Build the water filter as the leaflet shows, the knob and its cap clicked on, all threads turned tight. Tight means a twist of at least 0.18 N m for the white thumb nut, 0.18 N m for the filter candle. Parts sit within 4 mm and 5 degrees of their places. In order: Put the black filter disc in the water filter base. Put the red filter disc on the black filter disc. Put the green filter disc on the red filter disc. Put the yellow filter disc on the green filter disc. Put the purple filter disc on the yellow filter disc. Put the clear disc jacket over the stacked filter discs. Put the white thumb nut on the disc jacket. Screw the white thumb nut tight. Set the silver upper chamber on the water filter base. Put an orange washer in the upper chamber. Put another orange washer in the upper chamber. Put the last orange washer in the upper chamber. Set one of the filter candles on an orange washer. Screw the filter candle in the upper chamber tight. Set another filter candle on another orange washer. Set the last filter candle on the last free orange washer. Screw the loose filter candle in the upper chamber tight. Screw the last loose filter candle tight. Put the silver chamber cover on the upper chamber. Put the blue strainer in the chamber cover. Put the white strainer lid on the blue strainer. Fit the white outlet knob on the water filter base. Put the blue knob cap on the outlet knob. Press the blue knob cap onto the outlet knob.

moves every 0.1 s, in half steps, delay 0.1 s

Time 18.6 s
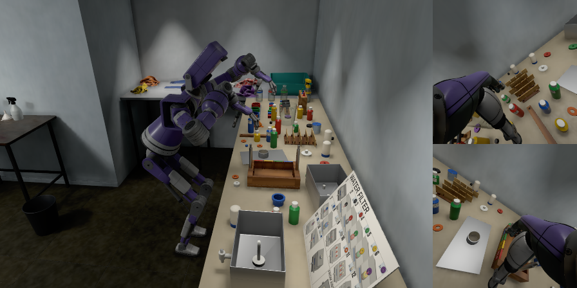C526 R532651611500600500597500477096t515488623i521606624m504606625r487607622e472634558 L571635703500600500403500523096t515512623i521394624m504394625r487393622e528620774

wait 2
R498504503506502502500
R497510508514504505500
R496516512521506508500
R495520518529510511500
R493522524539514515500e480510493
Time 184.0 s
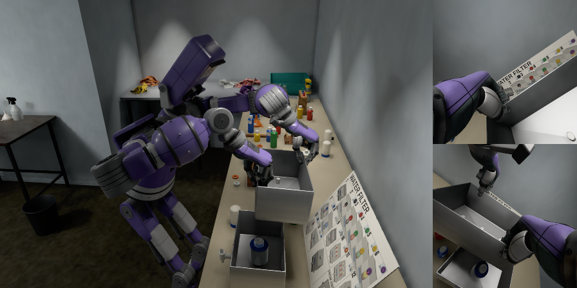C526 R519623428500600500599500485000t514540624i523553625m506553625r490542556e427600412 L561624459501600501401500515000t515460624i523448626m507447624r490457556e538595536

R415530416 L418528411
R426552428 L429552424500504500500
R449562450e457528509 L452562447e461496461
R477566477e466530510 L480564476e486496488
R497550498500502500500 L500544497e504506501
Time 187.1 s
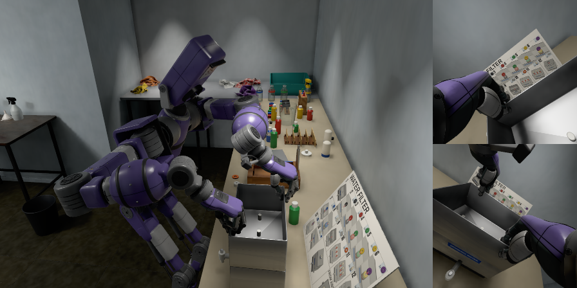C526 R503645412507600502598494483000t515540624i524552624m506552625r490543556e403614417 L546642442508600503402507517000t516460624i525448626m507447625r490457556e526597521

R500500500t502513495i498494498m500494497 L497500500t503486495i496510496m499505498
Rt499500500i500499500m500499500 Lt501500500i501500500m500501500
Rt500499500i500501500m500501500 Lt500501500i500499500m500499500
Rt500499500i500502500m500502500 Lt500502500i501499500m500498500
Rt500499500i500502500m500502500 Li500498499m500498499
Rt500498500i500503500m500503500 Lt500502499i500498499m500497499
Rt500491500i500509500m500509500r500499504 Lt500508500i499489499m500492500r500502504
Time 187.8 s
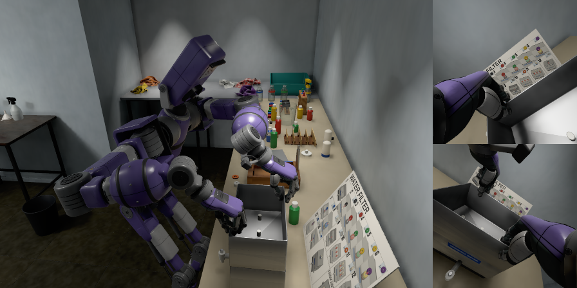C526 R503645412507600502598494483003t515537624i524555625m506555625r490543556e403614417 L546642442507600503402507517003t515463624i525445626m507445625r490457556e526598521

Ri500509500m500510500r500499505 Lt500509500i499486499m500490500r500503506
Ri500508500r500499505 Li499490500r500502507
Rr500499505 Li499497500r500501506
Rr500499505 Lr500500504
Rr500499504 Lr500500503
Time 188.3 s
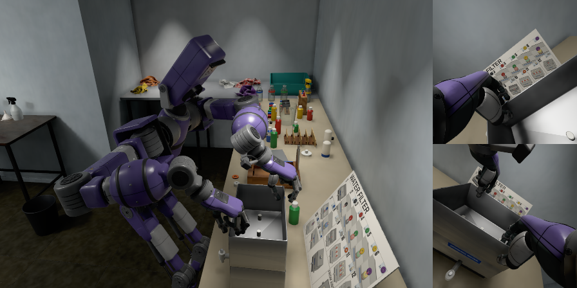C526 R503645412507600502598494483021t515529624i524565625m506565625r490541562e403614417 L546642442507600503402507517022t515471624i524433625m507434625r490460564e526598521

L502480501
Rr500499501 L502448501
R500482503 L506432519500502500500
R502450504 L515442555499504502500
R521434522 L529468591499506502500e567472589
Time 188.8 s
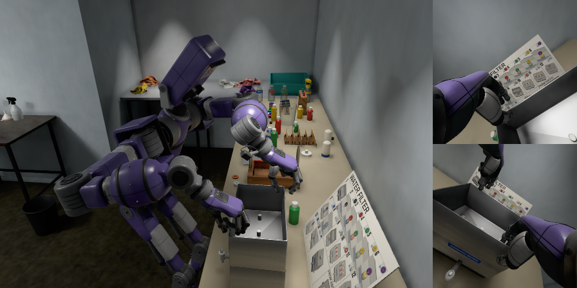C526 R503643412507600502598494483022t515528624i524565625m506565625r490540566e404613416 L546632445508600502402507518022t515472624i524434625m507434625r490459566e529592526

R553436554499500504500 L537502611500508503500e577488613
R574448576498498506500 L538526620499510504500e575506623
R584458583498498506500 L539534622501510506500
R582460584498500503500e608442492 L539532622502510504500
R578464581499500504500 L537534621502508504500
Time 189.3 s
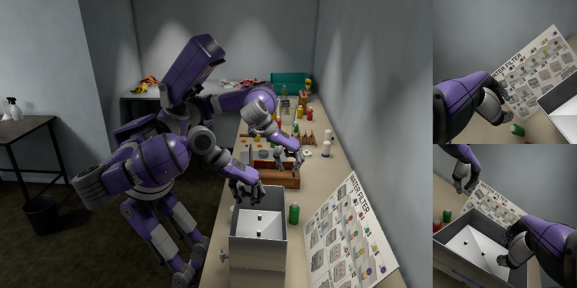C526 R519628429503600501599497484022t515528624i524565625m506565625r490540566e428601412 L556634475505600501404505526022t515472624i524434625m507434625r490459566e547593559

R565468567498500503500 L537532621499508504500e525524635
R551476553498498503500 L537530618499510504500e510522636
R532484535 L536532620499510504500e496528634
R514494515 L536532620500510503500e484532638
L535530615500508503500
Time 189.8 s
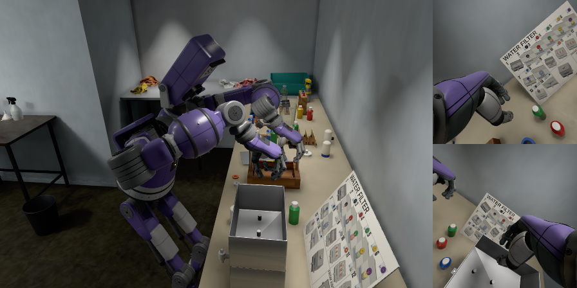C526 R533621443500600500599500484022t515528624i524565625m506565625r490540566e444593414 L566642508502600500406502534022t515472624i524434625m507434625r490459566e548601596

R498500499 L534526609500508503500
L530524597500508503500
L523520575500506503500
L516512548
L508504520
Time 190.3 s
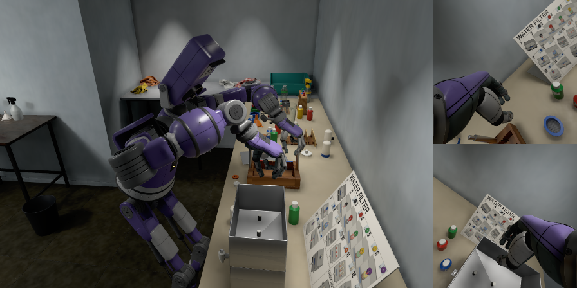C526 R533621443500600500599500484022t515528624i524565625m506565625r490540566e444593414 L573649533500600499409501541022t515472624i524434625m507434625r490459566e539608619

hold
hold
L500500500
Lt500501501i500498501m500501500
Lt499509502i499488503m499507496
Lt500523502i497474502m498518478
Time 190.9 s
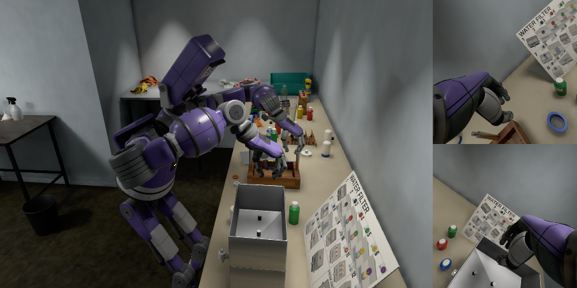C526 R533621443500600500599500484022t515528624i524565625m506565625r490540566e444593414 L574649534500600500409500541024t515473625i524433626m507435625r490459566e539608620

Lt500534499i495467499m499520461
Lt501532497i493472496m501514460
Li494484496m502505474
Lt500509498m500502490
Lm500500494
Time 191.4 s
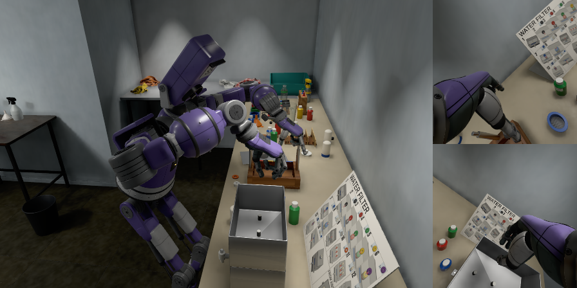C526 R533621443500600500599500484022t515528624i524565625m506565625r490540566e444593414 L574649534500600500409500541070t516511623i516395624m506457579r490459566e539608619

hold
Rt500499500i499502501
Rt500491502i498512503m499493496
Rt500476502i496526503m499480476
Rt500466500i496534499m500478459
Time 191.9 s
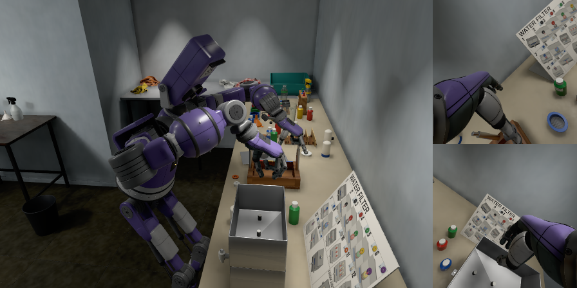C526 R533621443500600500599500484028t515524625i523572627m505561623r490540566e444593414 L574649534500600500409500541071t515512623i515394624m506456575r490459566e539608619

Rt500468497i493528496m501487461
Rm501498476
Rm501499490
Rm500500494
hold
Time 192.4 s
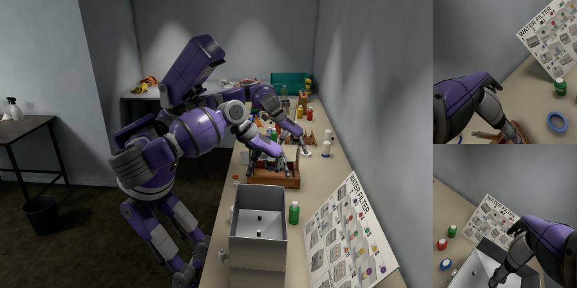C526 R533621443500600500599500484070t515488623i516605624m506543578r490540566e444593414 L574649534500600500409500541071t515512623i515394624m506456575r490459566e539608619

Rm500501497 B500501502
B499504507
B497508514
B495513521
B493518528
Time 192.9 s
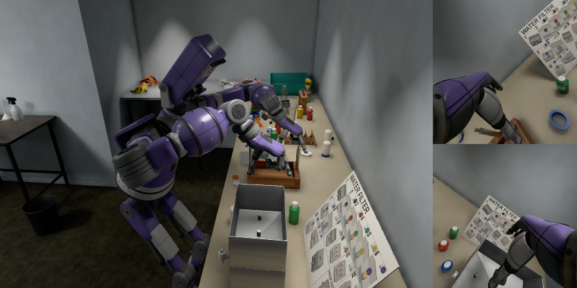C526 R536621448500600500599500487071t515488623i516605624m506544574r490540566e449593417 L574649540500600500408500538071t515512623i515394624m506456575r490459566e536608627

B492522535
B490525541
B489528547
B487531552
B486533555
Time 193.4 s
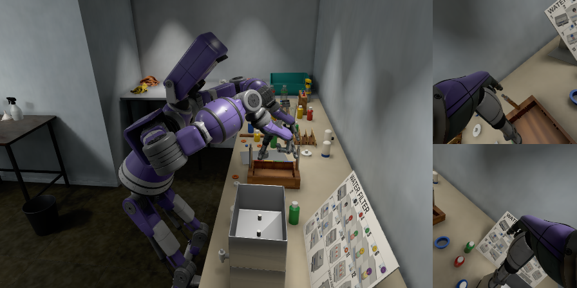C526 R549621478500600500600500502071t515488623i516605624m506544574r490540566e468593436 L572649575500600500403500524071t515512623i515394624m506456575r490459566e520608656

B486535558
B486536560
B485537563
B484537562
B484537562
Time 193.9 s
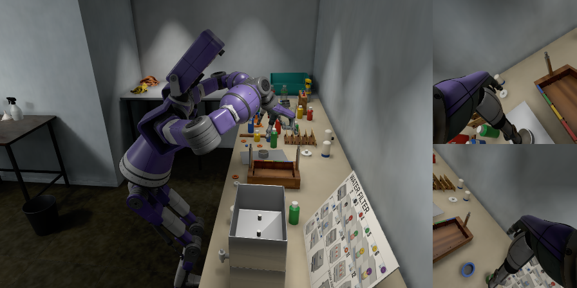C526 R559621525500600500597500525071t515488623i516605624m506544574r490540566e490593466 L561649625500600500400500501071t515512623i515394624m506456575r490459566e491608693

B485536559
B486534556
B487533555
B488529550
B489527547
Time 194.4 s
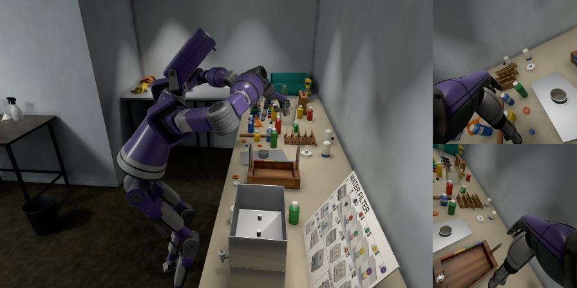C526 R559621571500600500589500545071t515488623i516605624m506544574r490540566e504593498 L539649669500600500402500480071t515512623i515394624m506456575r490459566e458608720

B490524541
B492520533
B494517527
B496512520
B498508512
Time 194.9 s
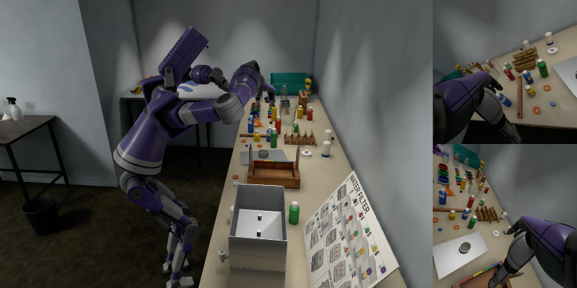C526 R553621599500600500583500556071t515488623i516605624m506544574r490540566e509593517 L521649693501600500406500467071t515512623i515394624m506456575r490459566e436608732

B499504506
hold
hold
L512512489t500498501i500502501
L528528478t500493501i500507501
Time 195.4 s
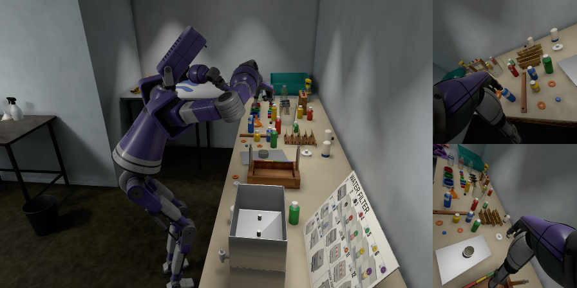C526 R553621602500600500582500558071t515488623i516605624m506544574r490540566e509593519 L519649696500600500406500466071t515512623i515394624m506456575r490459566e435608733

L539540469t500488501i500511501
L545546463t500486501i500512501
L550550459i500513493
L554552457i500513487
L554552457t500499497i501512483e563518469
